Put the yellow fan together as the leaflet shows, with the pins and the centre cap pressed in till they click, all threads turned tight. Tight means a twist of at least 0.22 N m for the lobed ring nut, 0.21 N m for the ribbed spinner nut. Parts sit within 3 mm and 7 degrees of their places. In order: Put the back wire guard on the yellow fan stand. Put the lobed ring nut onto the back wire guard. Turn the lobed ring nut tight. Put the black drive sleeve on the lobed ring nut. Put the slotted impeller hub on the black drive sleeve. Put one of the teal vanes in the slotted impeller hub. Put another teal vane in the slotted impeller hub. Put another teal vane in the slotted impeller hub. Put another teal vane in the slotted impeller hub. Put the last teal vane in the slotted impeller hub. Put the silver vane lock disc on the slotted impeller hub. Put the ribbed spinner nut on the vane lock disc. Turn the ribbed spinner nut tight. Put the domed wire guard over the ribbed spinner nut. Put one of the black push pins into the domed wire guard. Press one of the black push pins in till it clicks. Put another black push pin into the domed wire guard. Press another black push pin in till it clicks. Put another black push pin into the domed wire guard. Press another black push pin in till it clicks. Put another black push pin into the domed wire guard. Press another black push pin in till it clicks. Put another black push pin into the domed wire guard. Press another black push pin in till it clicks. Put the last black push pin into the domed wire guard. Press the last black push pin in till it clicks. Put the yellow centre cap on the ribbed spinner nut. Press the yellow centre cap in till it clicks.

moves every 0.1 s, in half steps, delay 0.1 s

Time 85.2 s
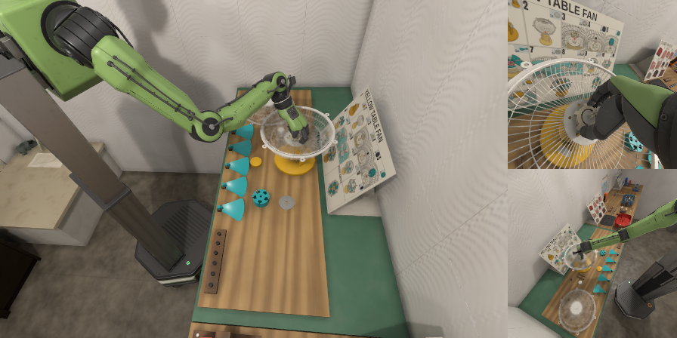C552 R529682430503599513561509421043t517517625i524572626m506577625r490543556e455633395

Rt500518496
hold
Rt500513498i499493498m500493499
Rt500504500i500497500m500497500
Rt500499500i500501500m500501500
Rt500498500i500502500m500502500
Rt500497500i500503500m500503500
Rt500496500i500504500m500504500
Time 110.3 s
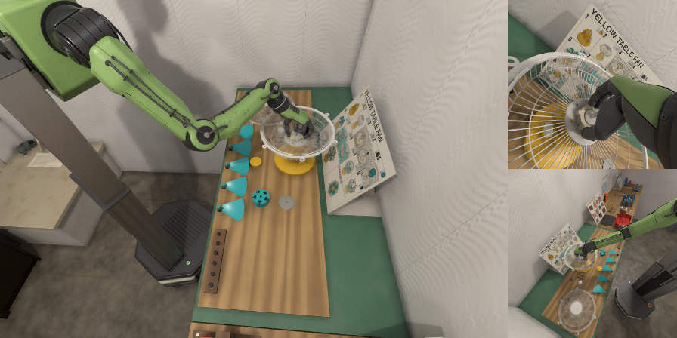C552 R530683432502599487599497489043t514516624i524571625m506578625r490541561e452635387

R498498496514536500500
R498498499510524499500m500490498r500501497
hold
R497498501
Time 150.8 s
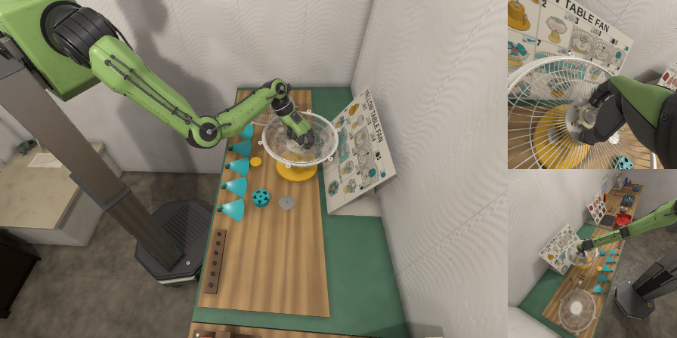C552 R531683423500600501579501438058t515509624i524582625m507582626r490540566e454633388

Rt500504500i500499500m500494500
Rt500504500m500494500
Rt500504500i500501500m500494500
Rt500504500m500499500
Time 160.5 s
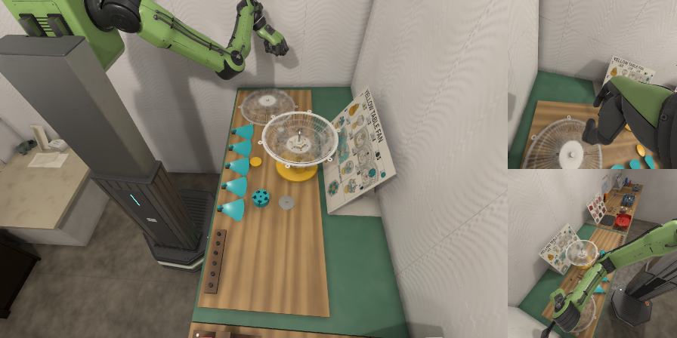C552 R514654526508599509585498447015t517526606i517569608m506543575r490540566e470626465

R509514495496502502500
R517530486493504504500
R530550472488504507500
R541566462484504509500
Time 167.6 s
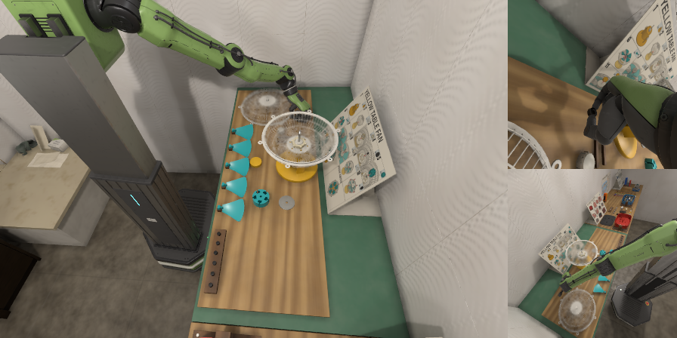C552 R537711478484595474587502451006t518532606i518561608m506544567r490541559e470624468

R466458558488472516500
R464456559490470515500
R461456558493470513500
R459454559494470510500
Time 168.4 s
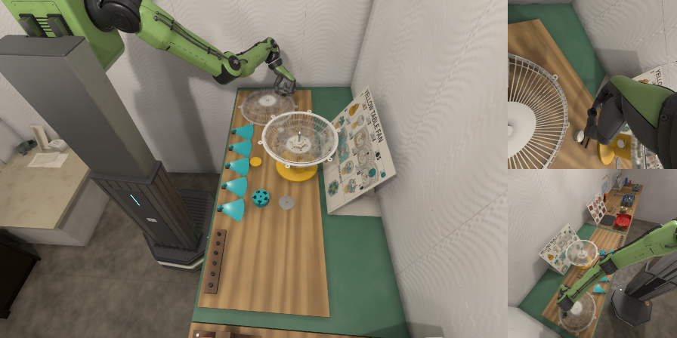C552 R521690503485587453599515495005t517532606i518561607m506544567r490541560e466629463

R454452553503468505500
R452452549504468503500m500500498
R451450548504466503500r500500499
R451448548505466502500
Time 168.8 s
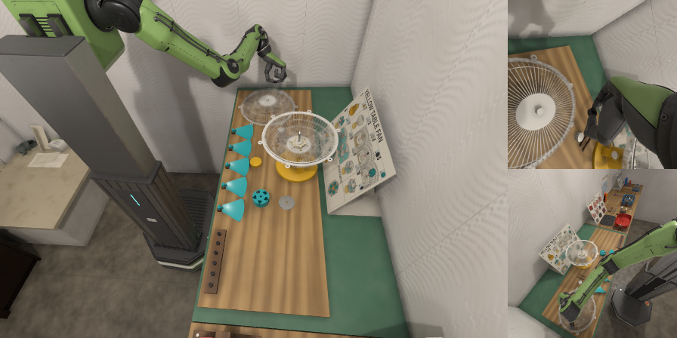C552 R512681512492587451597518516005t517532606i518561607m506544566r490542558e465631462

R452450545507468501500
R451452543507468501500
R450450541509468500500t500503500
R450450539510468497500t500501500i500497499m500500501r500500501
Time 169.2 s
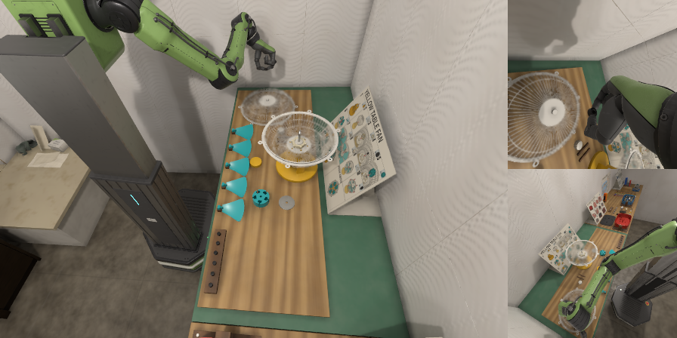C552 R502670522503589455590517540005t517533606i518561607m506544565r490542558e463633462

R453452535510470497500t501502500m500500502
R457458530510474497500t501503499
R470468524508482498500t501502499r500499501
R481480515504488500500m500500501r500499501
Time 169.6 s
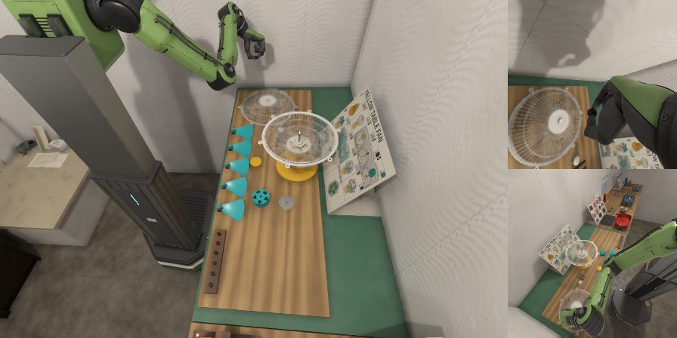C552 R492659530516592465577511563005t517532607i518561607m506544566r490542558e461635462

R489490508502494499500i500498499m500500501
Rr500500501
hold
R500500500500500500500
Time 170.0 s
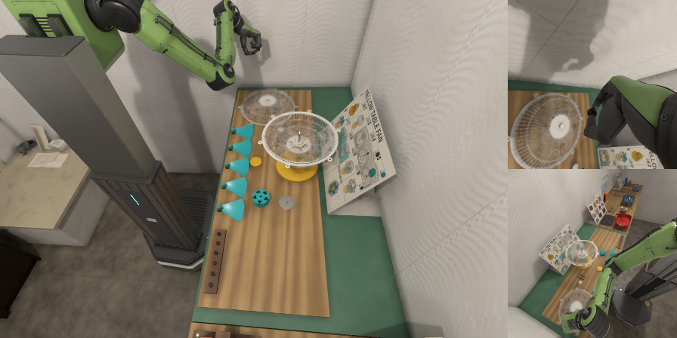C552 R489656532519593468573509568005t518532607i518561607m506544567r490541559e460635463

hold
B494500502
B483500506
B471500510
B460500513
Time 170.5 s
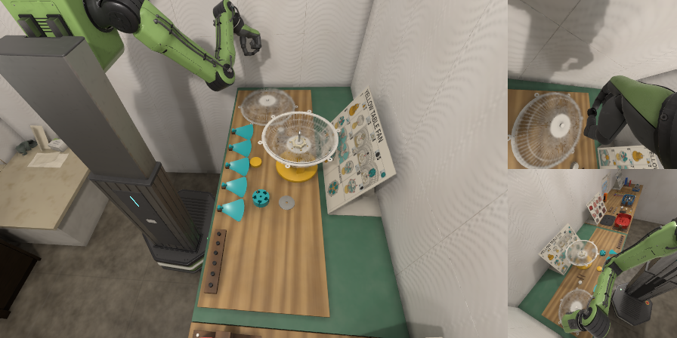C552 R488657532519593467573509568005t518532607i518561607m506544567r490541560e459635460

R497496490 B450499517
B442499520
B438499521
B435499521
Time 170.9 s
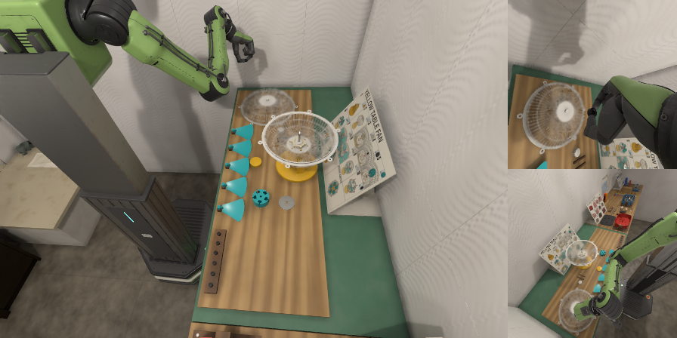C552 R480656516520593469569509571005t518532607i518561607m506544567r490541560e455635445

B434499523
B435499521
B439499520
B447499518
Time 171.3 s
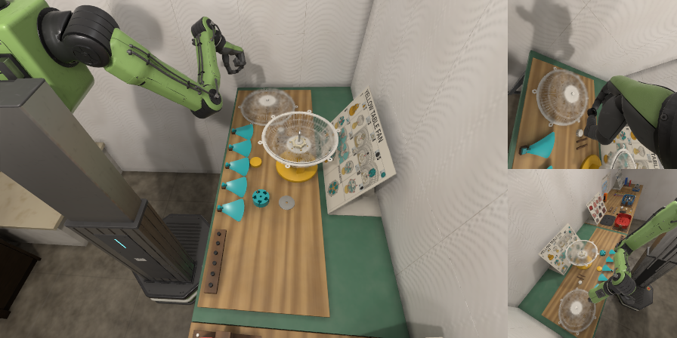C552 R471656496522593470565509576005t518532607i518561607m506544567r490541560e451635423

B455499516
B465499512
B476500507
B488500502
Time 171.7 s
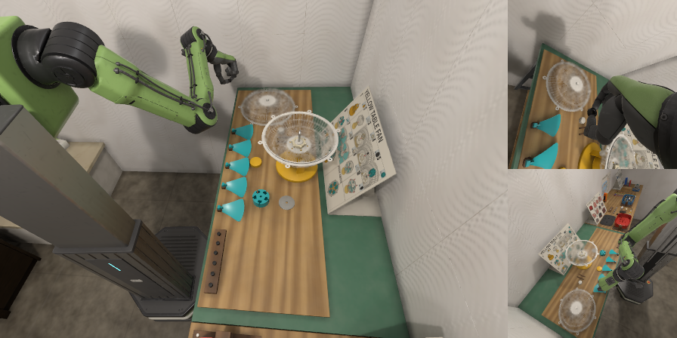C552 R466656482524593471561509579005t518532607i518561607m506544567r490541560e448635407

B497500496
B501500484
B501500469
R501500497 B500500454
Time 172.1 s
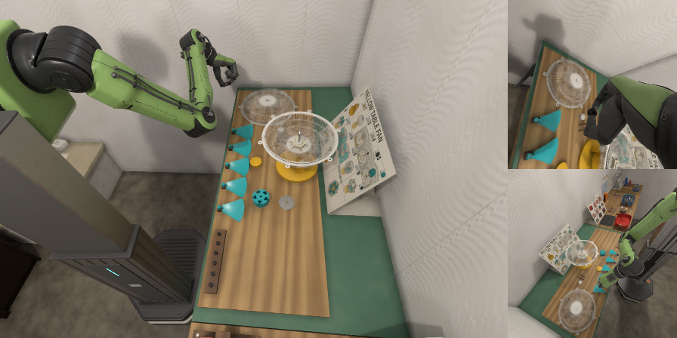C552 R467656477523593471562509578005t518532607i518561607m506544567r490541560e449635403

B500500443
R501498493 B500500434
B500500429
B500500426
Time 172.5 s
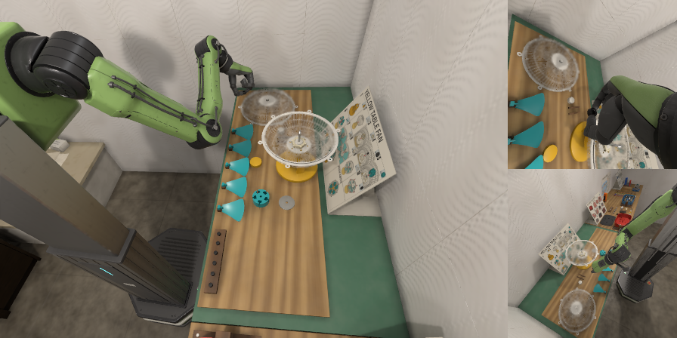C552 R481656461519593468572509569005t518532607i518561607m506544567r490541560e454635388

B500500426
B500500429
R500500497 B500500436
B500500446
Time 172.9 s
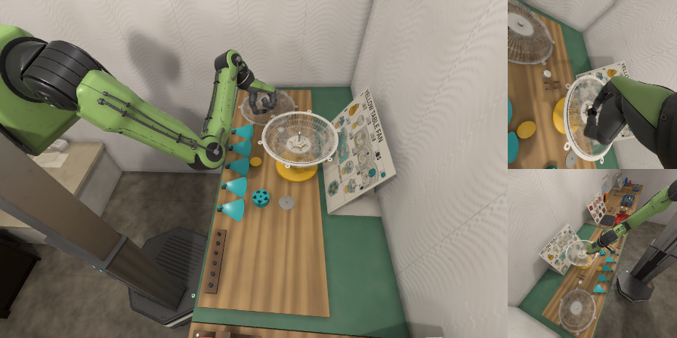C552 R502656429511593464586509550005t518532607i518561607m506544567r490541560e458635367

B500500457
B500500471
R500498503 B500500486
R499498504
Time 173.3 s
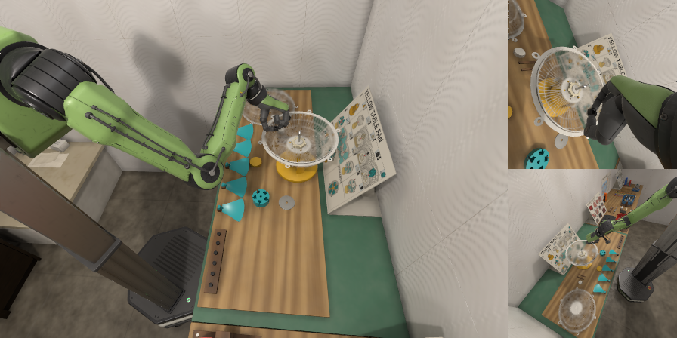C552 R509656410506593463592509538005t518532607i518561607m506544567r490541560e458635354

hold
hold
hold
hold
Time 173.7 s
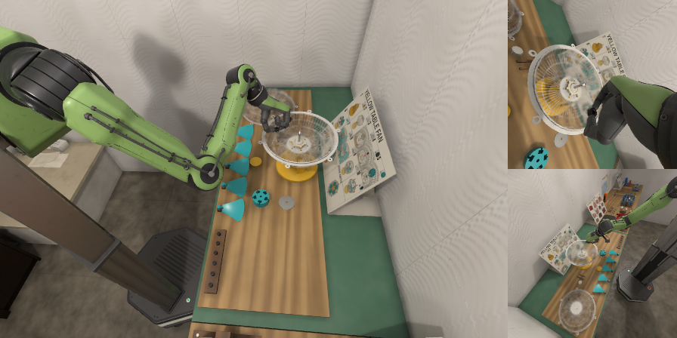C552 R510656408506593463592509537005t518532607i518561607m506544567r490541560e457635354

R513500506503500497500
R531502516507502495500
R552504528511502493500
R570506538515502492500
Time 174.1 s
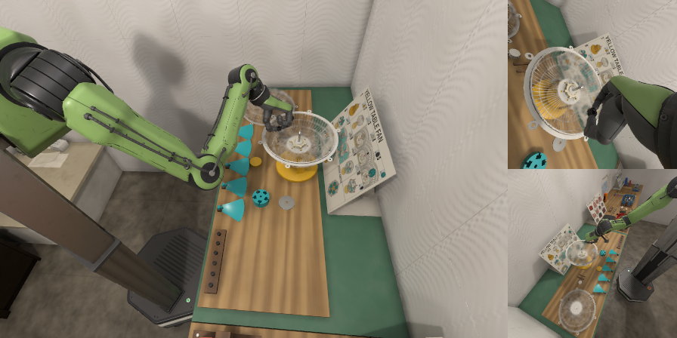C552 R512656409507593465592507537005t518532607i518561607m506544567r490541560e458635354

R576514544518502491500
R573522541518498491500
R551534530512494495500t500503499i501497499
R525540516507494495500
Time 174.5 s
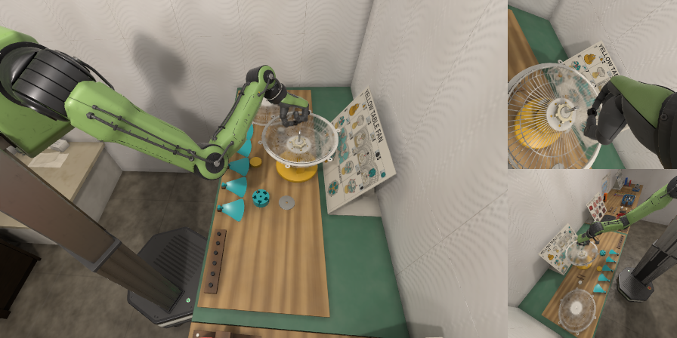C552 R528659419512596476593498537005t518532607i518561607m506544567r490541560e461632361

R508538506504494498500t500504498i501496498m500500499r500500499
R500528500501496498500t500503499i500497499
R498516499t500502499
Ri500498499m500500501
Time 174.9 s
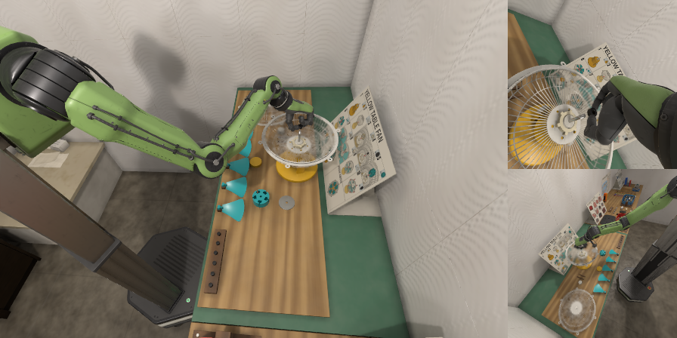C552 R531666421514597480592496540005t517532606i519560607m506544567r490541560e460633362

Rr500500501
hold
R499500502500498500500
R500504503
